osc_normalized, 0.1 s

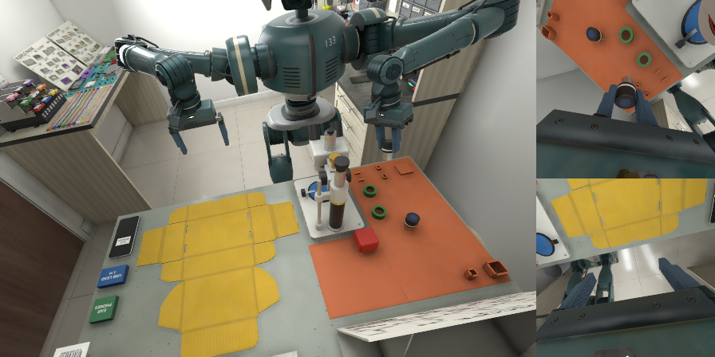R 320 -358 246, 0 0 -100, 0 -100 0, 110. L 402 144 175, 23 14 -96, -84 -47 -27, 32. Base. Camera 897 -208 667, -69 0 -73, 15 98 -14

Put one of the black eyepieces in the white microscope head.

[0.000, 0.000, 0.000, 0.000, 0.000, 0.000, -1.00, -0.110, -0.057, 0.111, -0.046, -0.060, 0.096, 0.99, 0.000, 0.000, 0.000]
